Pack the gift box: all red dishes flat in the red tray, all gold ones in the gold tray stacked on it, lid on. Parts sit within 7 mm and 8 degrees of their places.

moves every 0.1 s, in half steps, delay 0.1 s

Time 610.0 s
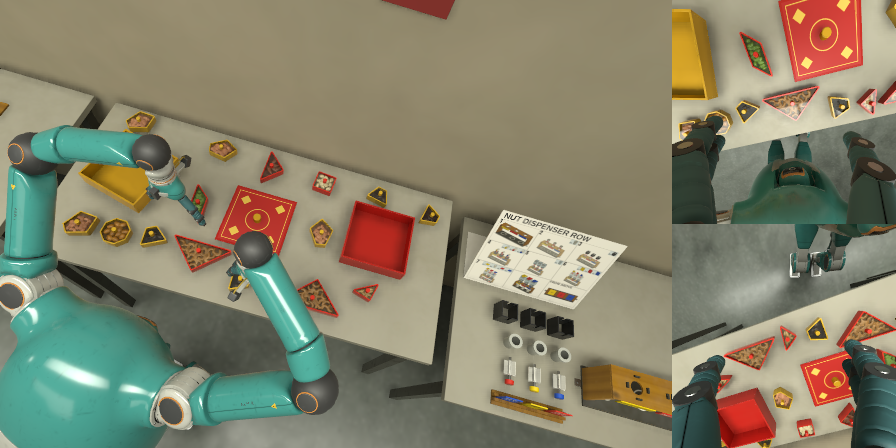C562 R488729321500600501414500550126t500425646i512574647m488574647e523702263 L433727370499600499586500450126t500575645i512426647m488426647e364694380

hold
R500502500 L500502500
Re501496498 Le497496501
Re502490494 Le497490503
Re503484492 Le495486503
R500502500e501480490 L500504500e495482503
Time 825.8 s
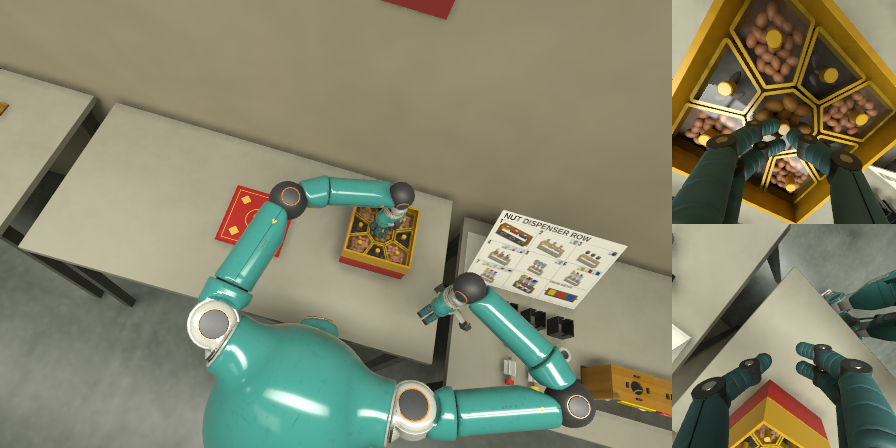C562 R609757317500600500416500445026t500478646i512521647m488521647e655699258 L579768382505600501592495538003t500511646i512488647m488495646e503704368

hold
Lt500499499i500504498
Lt500497499i500505498
Lt500497499i500504499
L500504500t500499500i500501500
Lt500501500i500499500
L500502500t500503500i500498500m500498500
L500500500t500504500i500497500m500496500
L500494500t500504500i500496500m500495500
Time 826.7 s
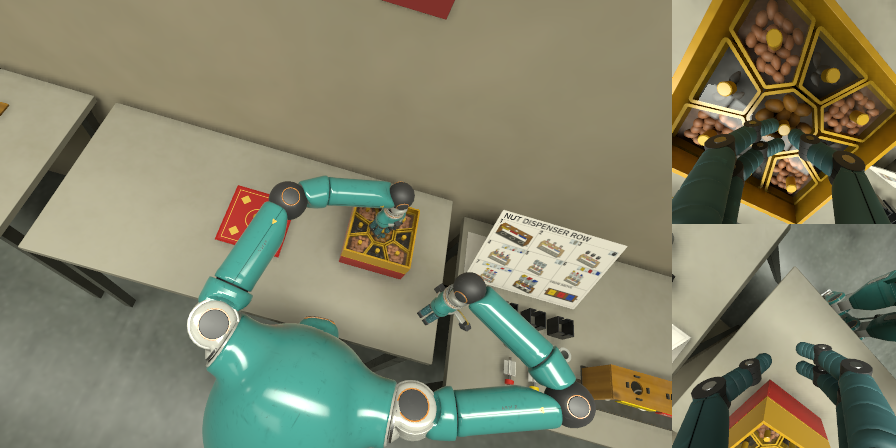C562 R609757317500600500416500445026t500478646i512521647m488521647e655699258 L579769382505600501592495538008t500514645i512485647m488493646e504705368

L500486500t500511500i500489500m500485501
L497472501t500514500i500487500m500482501
L491464501t500511500i500490500m500485501
L476466503
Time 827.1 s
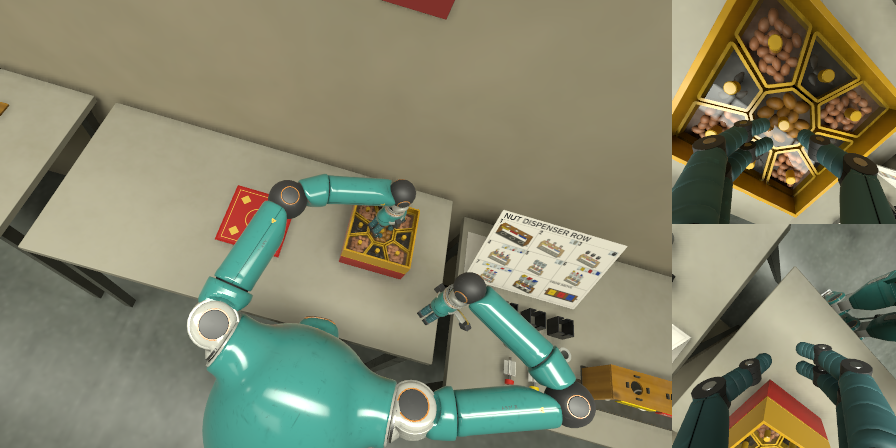C562 R609757317500600500416500445026t500478646i512521647m488521647e655699258 L579764382505600501592495538036t500527646i512474647m488476647e503702367

L460476506m500496500
L441488508
L423496508
L413500509499500502500
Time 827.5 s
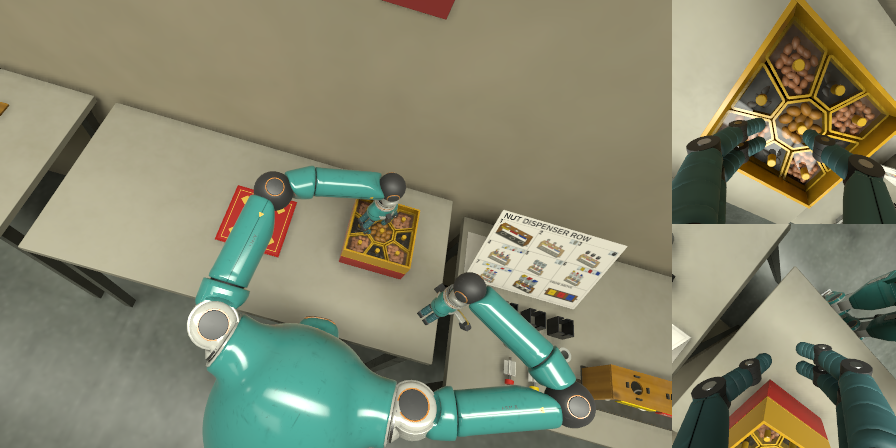C562 R609757317500600500416500445026t500478646i512521647m488521647e655699258 L569760383505600501592495538040t500529646i512472647m488472647e495699370

L410500510e415486514
L408502512e413486509
L406500511499500504500
L406500511
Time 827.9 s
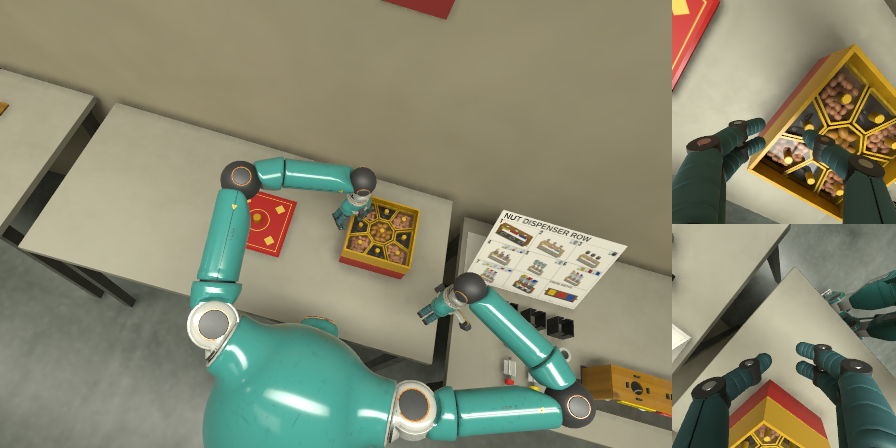C562 R609757317500600500416500445026t500478646i512521647m488521647e655699258 L547760386504600501592496538040t500529646i512472647m488472647e471696374

L406500511
L408500512
L408500512499500502500
L406502511
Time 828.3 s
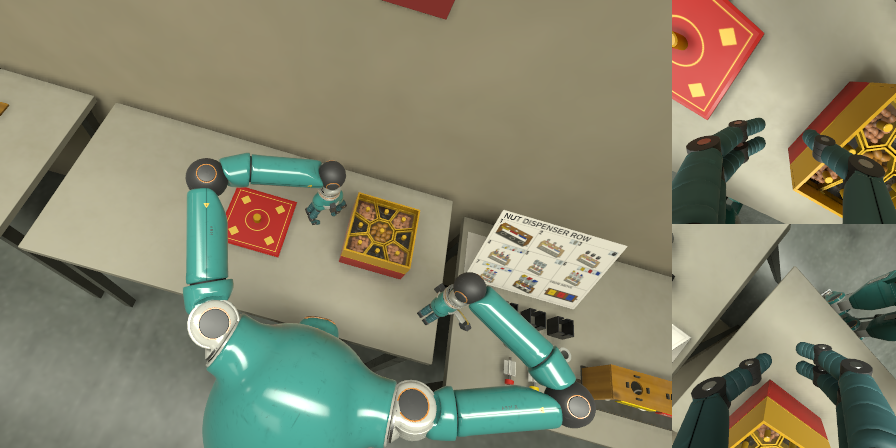C562 R609757317500600500416500445026t500478646i512521647m488521647e655699258 L529760388503600501592497538040t500529646i512472647m488472647e456696373

L406506511499500504500
L406518509e426504475
L406530509e427506472
L408544512499500502500e432514471
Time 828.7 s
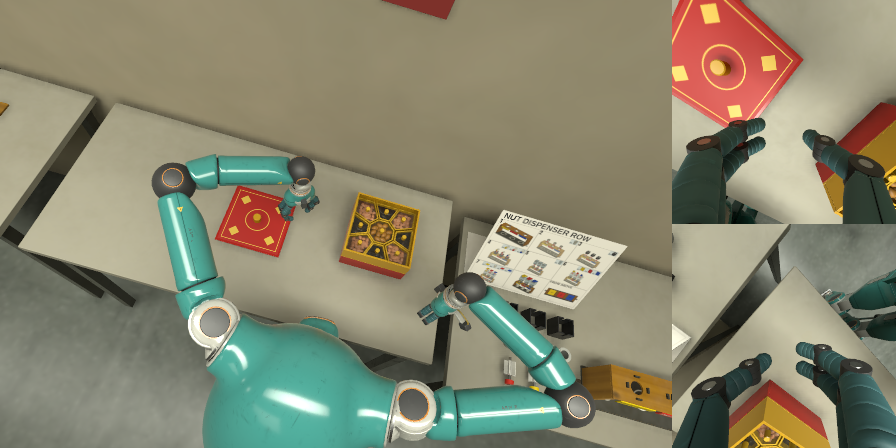C562 R609758317500600500416500445026t500478646i512521647m488521647e655700258 L506764391502600500592498539040t500529646i512472647m488472647e435697367

L410552512e436518470
L413558509499500502500e441516468
L420558507
L436544508
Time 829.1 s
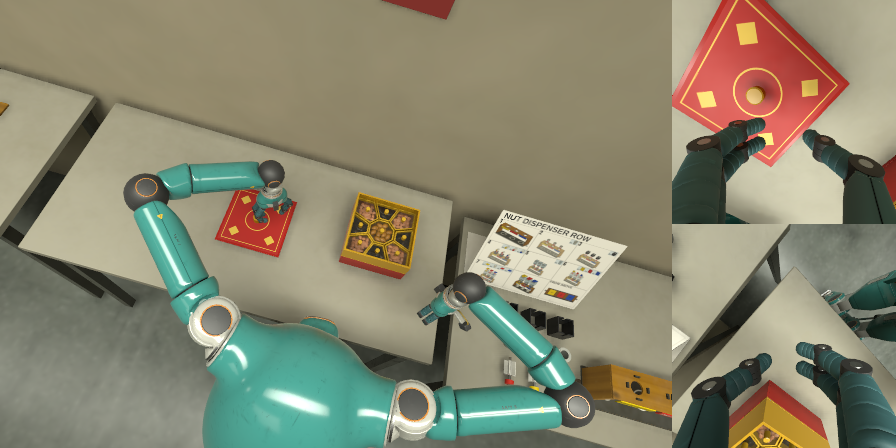C562 R609757317500600500416500445026t500478646i512521647m488521647e655699258 L489774393501600500592499539040t500529646i512472647m488472647e424700362

L452540505499500502500
L473520504
L487510502
hold
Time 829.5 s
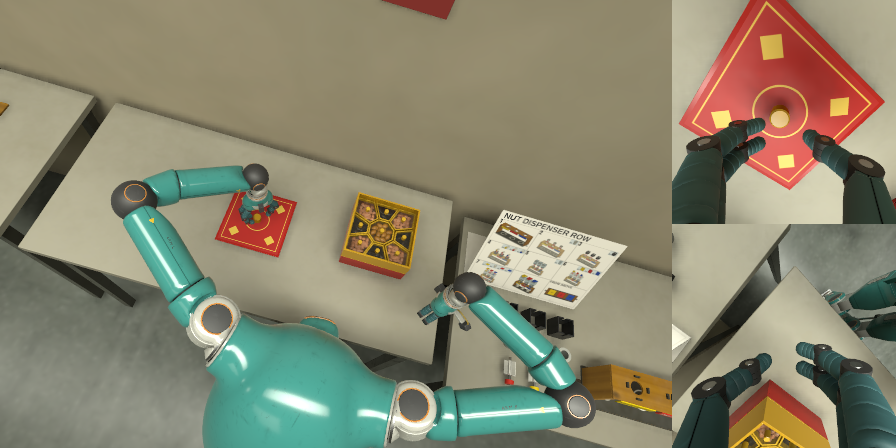C562 R609757317500600500416500445026t500478646i512521647m488521647e655699258 L480781394501600500592499539040t500529646i512472647m488472647e418702358

hold
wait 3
L499504504t500495500i500506500m500505500
L496508507
L493514508499500502500t500495500i500506500m500505500
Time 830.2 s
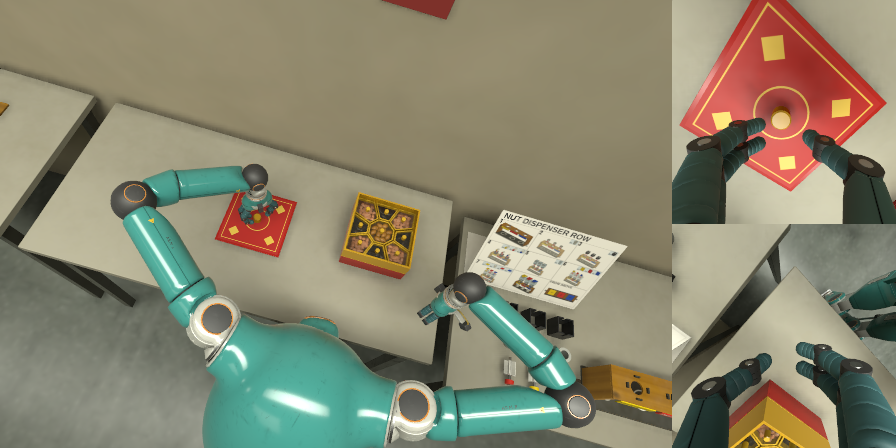C562 R609757317500600500416500445026t500478646i512521647m488521647e655699258 L480782394501600500592500539038t500528646i512473647m488473647e418702358

L493520508t500495500i500506500m500505500
L496526505t500495500i500506500m500505500
L497526503t500495500i500506500m500505500
L497520501t500495500i500503500m500505500
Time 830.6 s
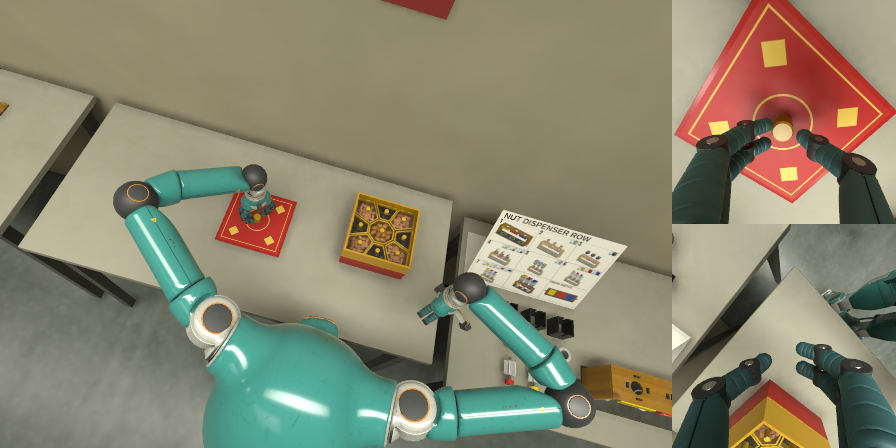C562 R609757317500600500416500445026t500478646i512521647m488521647e655699258 L479786396500600499592500539024t500521646i512481647m488479647e419704359

L500512500t500497500i500500499m500505500
L501506498t500500499m500505500
Lt500489496i500510497m500508497
Lt500478490i500519493m500516493
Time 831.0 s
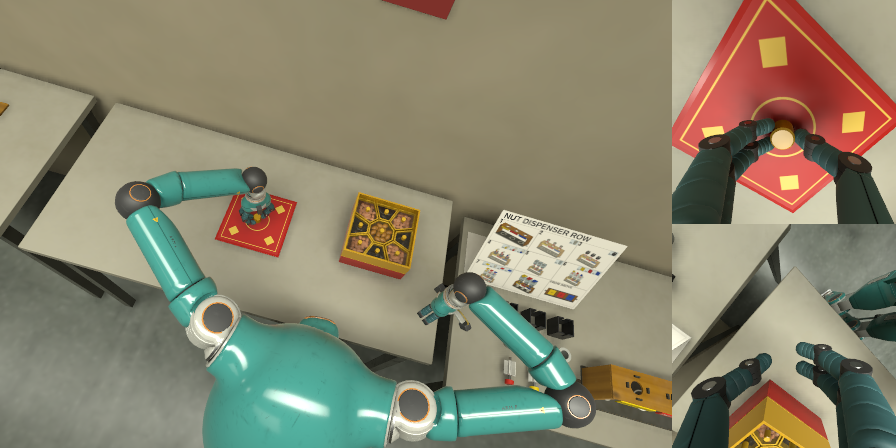C562 R609757317500600500416500445026t500478646i512521647m488521647e655699258 L479789396500600500592501539019t500519646i512482646m488484647e419705360

L500502500t500476489i500520493m500517493
Lt500478490i500517494m500514494
hold
L500498500t500478490i500519493m500515494
L500492500
L502478501t500476489i500520492m500516493
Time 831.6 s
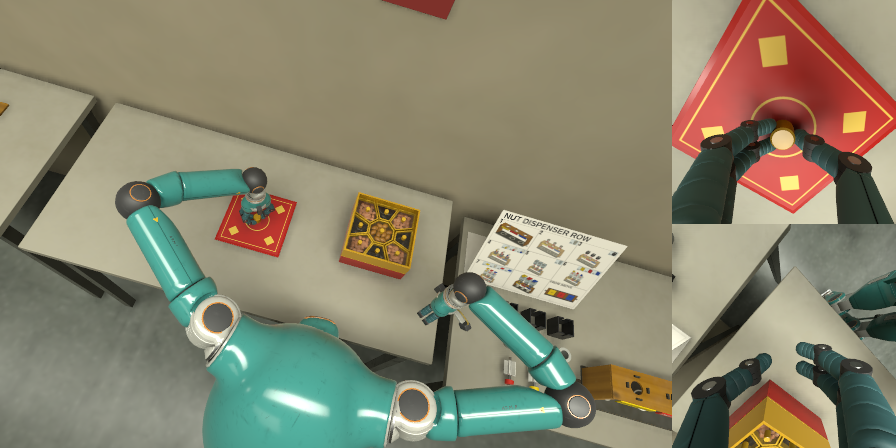C562 R609757317500600500416500445026t500478646i512521647m488521647e655699258 L478788396499600499592501539016t500517645i512484646m488485646e419705360

L508460501t500475488i500521491m500517492
L520442498t500473486i500523490m500520491
L533432496t500472485i500525489m500521490
L552424494e525470513
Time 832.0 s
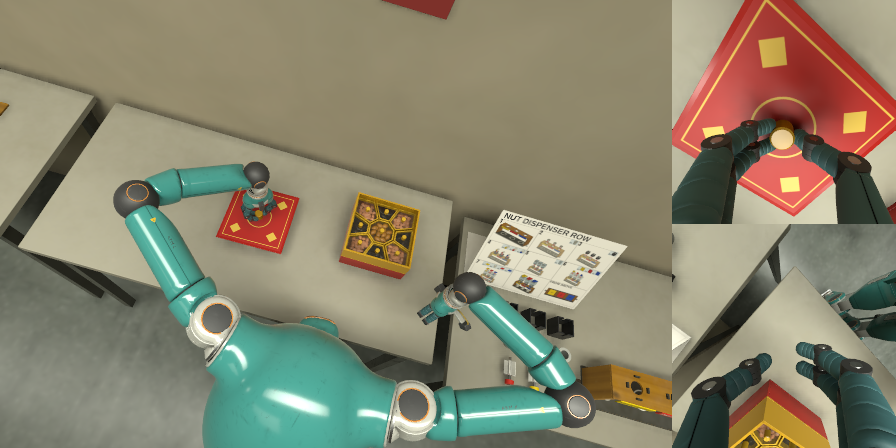C562 R609757317500600500416500445026t500478646i512521647m488521647e655699258 L482778395500600500592500539015t500517645i512484647m488485646e420702359

L568424491
L581426491
L587430491
L590444488
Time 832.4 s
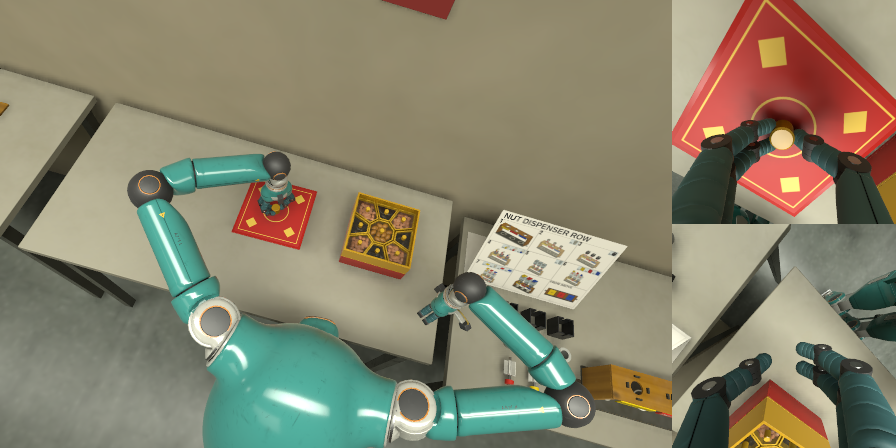C562 R609757317500600500416500445026t500478646i512521647m488521647e655699258 L499762393500600500592501538015t500517645i512484647m488485646e431696365

L590458488
L590476490e573488526
L588488489500502500500e573490522
L589496487e576492519
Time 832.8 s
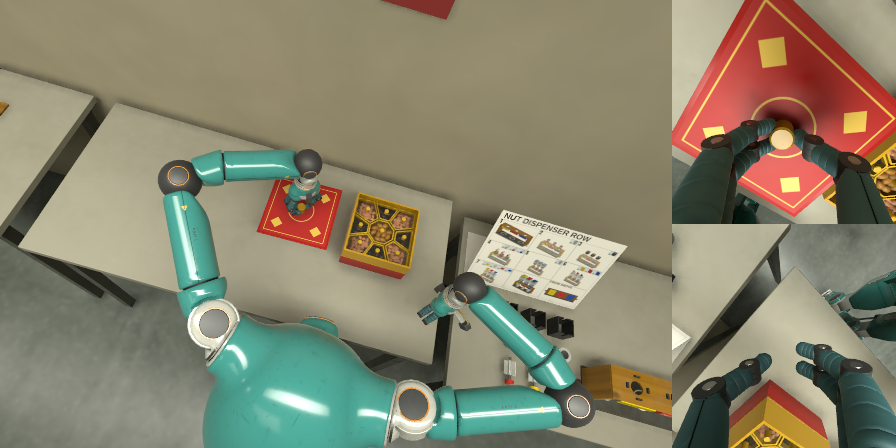C562 R609758317500600500416500445026t500478646i512521647m488521647e655699258 L516756391499600499592501538015t500517645i512484647m488485646e443694369

L589496487
L589500487
L588500489
L588498489
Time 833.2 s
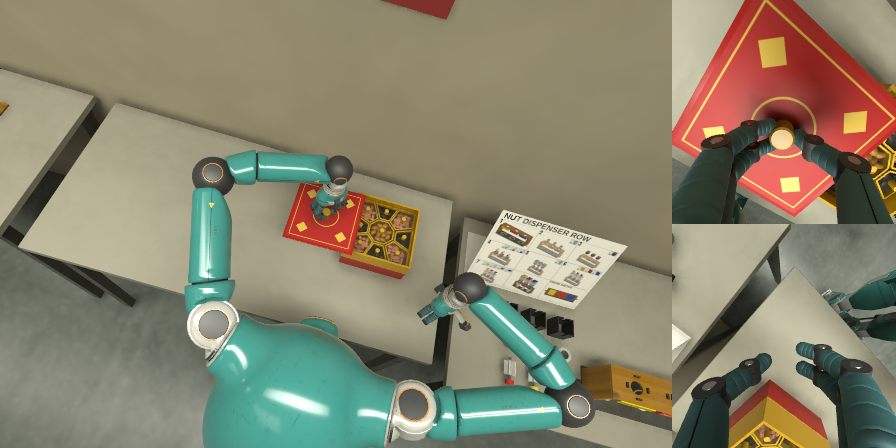C562 R609757317500600500416500445026t500478646i512521647m488521647e655699258 L535756388499600500593501538015t500517645i512484647m488485646e460693373

L589498487
L590498488
L590500490501502498500
L588500489
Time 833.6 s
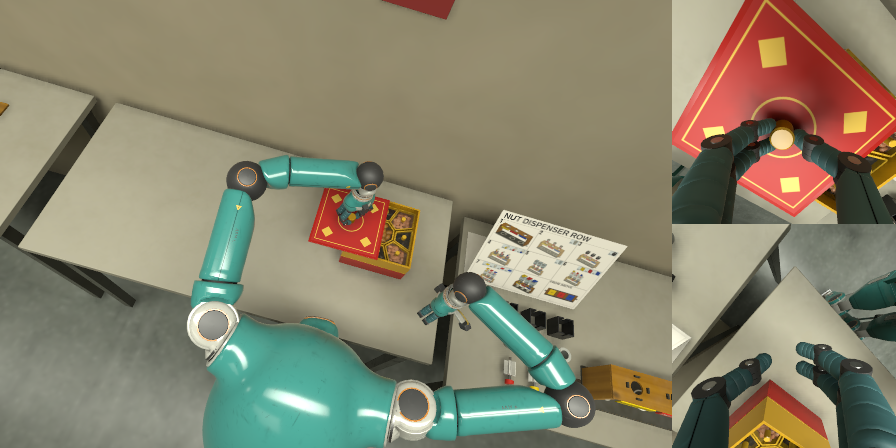C562 R609757317500600500416500445026t500478646i512521647m488521647e655699258 L554756386499600500593501537015t500517645i512484647m488485646e479695373

L586500488
L580498488
L573498490
L558498492
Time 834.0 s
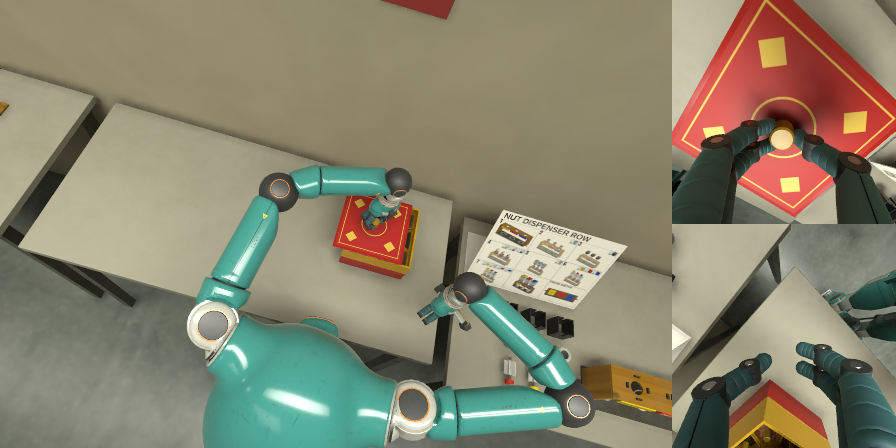C562 R609757317500600500416500445026t500478646i512521647m488521647e655699258 L572756383499600499593501537015t500517645i512484647m488485646e498697369

L542498495
L522500497
L511502499
hold
